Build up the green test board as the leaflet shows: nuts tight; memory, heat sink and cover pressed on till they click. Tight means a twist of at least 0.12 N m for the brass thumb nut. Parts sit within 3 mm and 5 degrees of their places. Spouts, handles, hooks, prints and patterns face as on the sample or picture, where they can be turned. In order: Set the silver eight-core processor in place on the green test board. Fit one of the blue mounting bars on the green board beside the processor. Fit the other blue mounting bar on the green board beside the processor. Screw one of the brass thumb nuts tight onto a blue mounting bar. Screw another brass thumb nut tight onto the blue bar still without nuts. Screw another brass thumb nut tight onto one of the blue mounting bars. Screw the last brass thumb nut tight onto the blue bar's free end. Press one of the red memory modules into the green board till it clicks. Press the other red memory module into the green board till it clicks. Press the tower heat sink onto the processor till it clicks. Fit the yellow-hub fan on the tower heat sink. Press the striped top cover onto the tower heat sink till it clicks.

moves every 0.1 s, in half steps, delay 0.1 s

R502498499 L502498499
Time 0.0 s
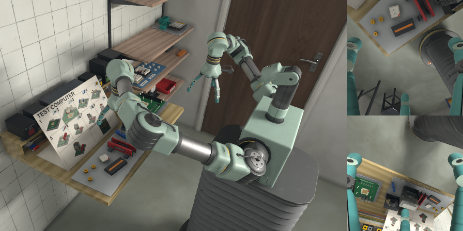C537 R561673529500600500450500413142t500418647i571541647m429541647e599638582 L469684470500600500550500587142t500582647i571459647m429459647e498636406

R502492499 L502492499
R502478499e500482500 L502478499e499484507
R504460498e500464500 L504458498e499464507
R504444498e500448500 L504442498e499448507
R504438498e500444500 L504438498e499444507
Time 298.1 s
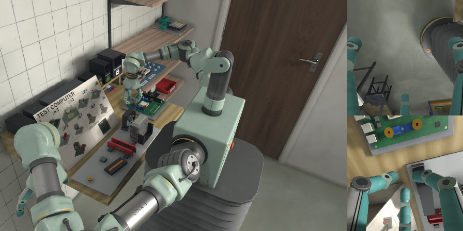C537 R468723566500600500537500407028t500478646i519510646m481511646e536646576 L436679371500600500510500599142t500582647i571459647m429459647e473642315

R467476358500496500500
R466490357500496500500
R466500357498496501500
R466510357498496501500
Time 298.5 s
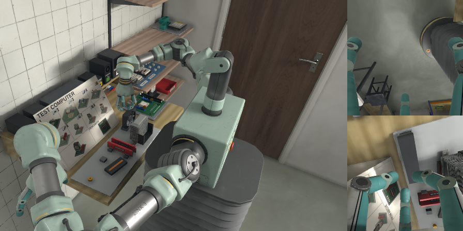C537 R462721542500600501539501408028t500478646i519510646m481511646e525644571 L436679371500600500510500599142t500582647i571459647m429459647e473642315

R465518359498496501500
R467526358500494500500
R465528359e404520428
R467530358500496500500e405522421
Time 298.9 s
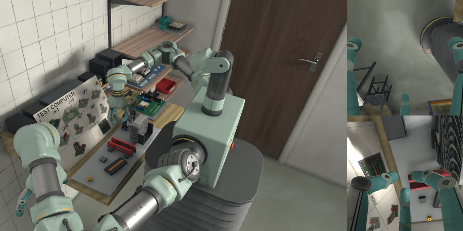C537 R456725519500600501542501409028t500478646i519510646m481511646e510647561 L436679371500600500510500599142t500582647i571459647m429459647e473642315

R465530359498496501500e406524412
R467528358498496501500
R466528361498496501500
R468530360498496501500
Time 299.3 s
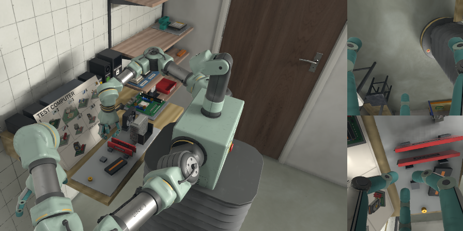C537 R450730496500600500544500410028t500478646i519510646m481511646e495651547 L436679371500600500510500599142t500582647i571459647m429459647e473643316

R466530361500496500500
R467530358500496500500
R467528358501496502500
R468528360499496503500
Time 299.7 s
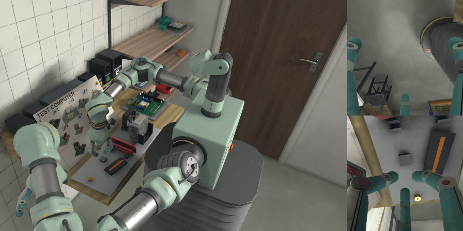C537 R444735473501600501545500411028t500478646i519510646m481511646e483656528 L436679371500600500510500599142t500582647i571459647m429459647e473643316

R469528368499496503500
R477532395498496501500
R485534429
R495526464
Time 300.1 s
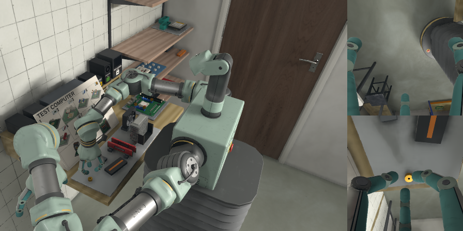C537 R440740455501600500547500412028t500478646i519510646m481511646e478660513 L436679371500600500510500599142t500582647i571459647m429459647e473643316

R499514485
hold
hold
hold
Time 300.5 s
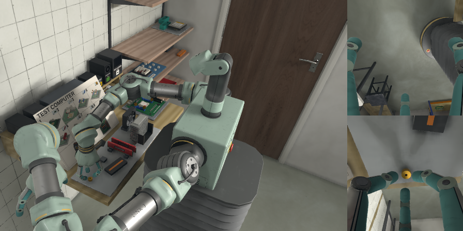C537 R439743452500600500548500412028t500478646i519510646m481511646e477663508 L436679371500600500510500599142t500582647i571459647m429459647e473643316

hold
R504510500
R507524502501498502500
R507534502
R507532502
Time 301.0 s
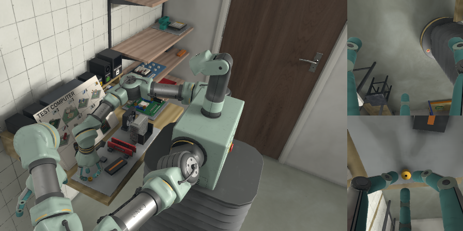C537 R439745452500600500548500412028t500478646i519510646m481511646e477664508 L436679371500600500510500599142t500582647i571459647m429459647e473643316

R504520500
hold
hold
hold
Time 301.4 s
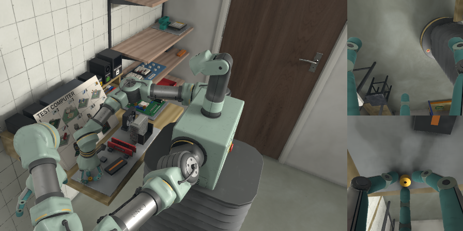C537 R439749452500600500548500412028t500478646i519510646m481511646e477667508 L436679371500600500510500599142t500582647i571459647m429459647e473643316

hold
hold
hold
R503498503
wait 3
Rt500503500i497499500m503498500
Rt500504500i496498500m504498500
hold
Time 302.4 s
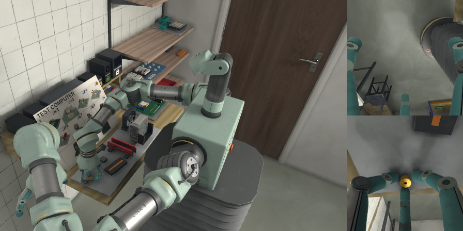C537 R439749452500600500548500412025t500480646i518510646m482510646e477667508 L436679371500600500510500599142t500582647i571459647m429459647e473643316

Rt500504500i496498500m504498500
Rt500504500i496498500m504498500
Rt500504500i496498500m504498500
Rt500502500i500501500m499500500
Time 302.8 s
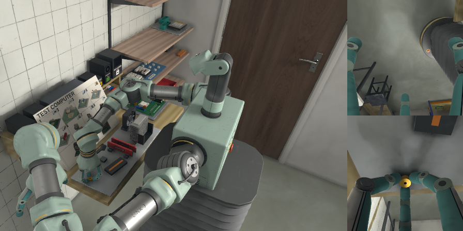C537 R439749452500600500548500412016t500484646i514508647m486508647e477667508 L436679371500600500510500599142t500582647i571459647m429459647e473643316

Rt500502499i496498498m504498498
Rt500505497i492495495m509495495
Rt500507496i489493494m512493494
hold
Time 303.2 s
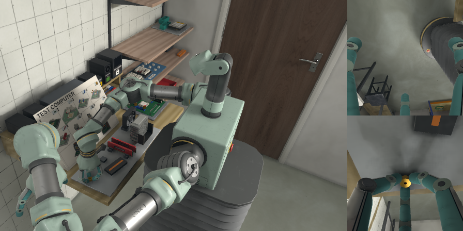C537 R439749452500600500548500412015t500485646i514508646m486508646e477667508 L436679371500600500510500599142t500582647i571459647m429459647e473643316

Ri490495495
hold
hold
R506482504500498500500
R508466514500494500500
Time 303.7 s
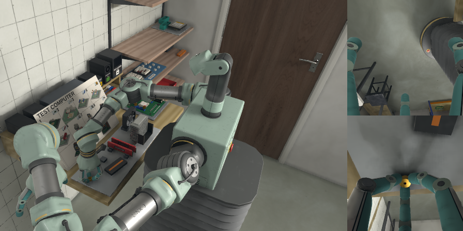C537 R439749452500600500548500412014t500485646i513507646m487507646e477667508 L436679371500600500510500599142t500582647i571459647m429459647e473643316

R514458542500480500500
R524458572500462500500
R531460604500448500500
R538460620500438500500
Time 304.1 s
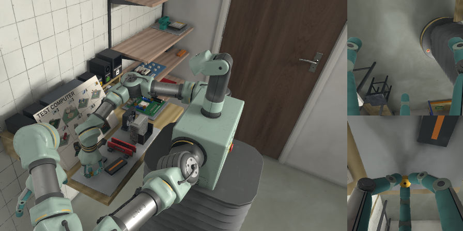C537 R442743459499600500559501419014t500485646i513507646m487507646e479661518 L436679371500600500510500599142t500582647i571459647m429459647e473643316

R541458628500432500500
R541458630499430498500
R541456630499430498500
R540458630500430500500
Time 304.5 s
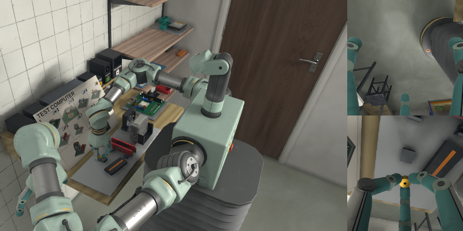C537 R447738477499600500582501443014t500485646i513507646m487507646e485655532 L436679371500600500510500599142t500582647i571459647m429459647e473643316

R540458630500430500500
R541458630500430500500
R541458630502430499500
R541458630502430499500
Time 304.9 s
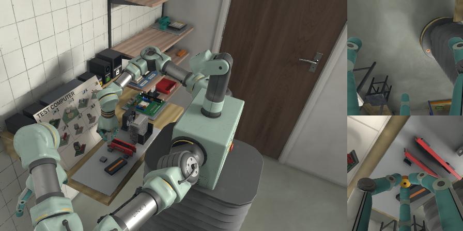C537 R453731499499600500598501479014t500485646i513507646m487507646e497647549 L436679371500600500510500599142t500582647i571459647m429459647e473643316

R540458630500430500500
R541458630500430500500
R540460630500430500500
R540464632500428500500
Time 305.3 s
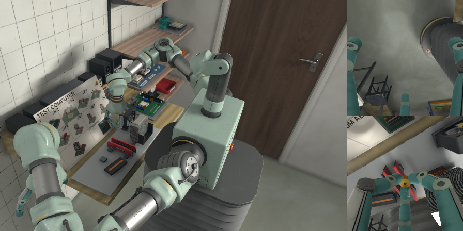C537 R460724523499600500597501523014t500486646i513507646m487507646e515639564 L436679371500600500510500599142t500582647i571459647m429459647e473643316

R541470634502428499500
R541478634502428499500
R543486634502428499500
R541494634500426500500
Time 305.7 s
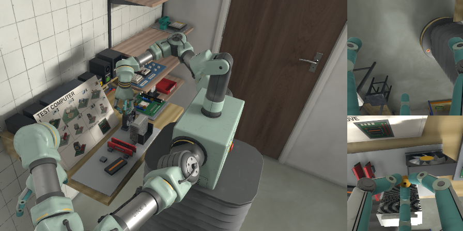C537 R466720544500600500581500559014t500486646i513507646m487507646e529636571 L436679371500600500510500599142t500582647i571459647m429459647e473643316

R542502636500426500500e565518531
R542512636500426500500e560528528
R541524634500428500500e551542526
R542534632500428500500e540544521
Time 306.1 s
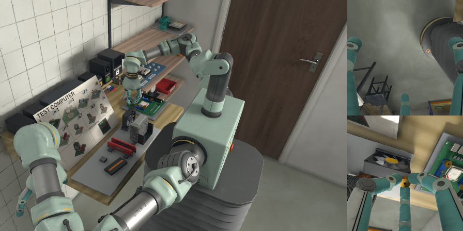C537 R472720566500600499551501586014t500486646i513507646m487507646e540640576 L436679371500600500510500599142t500582647i571459647m429459647e473643316

R541538630502430499500
R541542628502430499500
R541542628503430501500
R538542627501430502500
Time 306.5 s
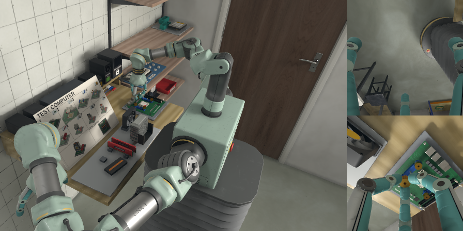C537 R479727588500600499514501599014t500486646i513507646m487507646e545646579 L436679371500600500510500599142t500582647i571459647m429459647e473643316

R538540620501432502500
R534538611500438500500
R526538584502454499500
R516538554502470499500
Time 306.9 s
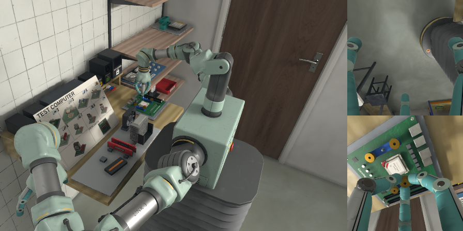C537 R484734608500600499478501597014t500486646i513507646m487507646e544652579 L436679371500600500510500599142t500582647i571459647m429459647e473643316

R509528524503484501500
hold
R503502501
hold
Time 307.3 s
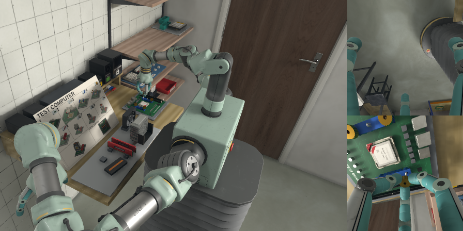C537 R486739612500600500469500595014t500486646i513507646m487507646e543655579 L436679371500600500510500599142t500582647i571459647m429459647e473643316

hold
Rt500507497i491496496m511494494
hold
hold
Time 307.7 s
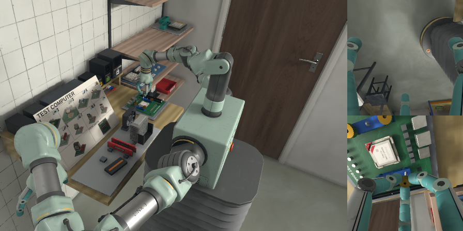C537 R486739613500600500468500595014t500486646i513507646m487507646e543655579 L436679371500600500510500599142t500582647i571459647m429459647e473643316

R500496496
hold
hold
hold
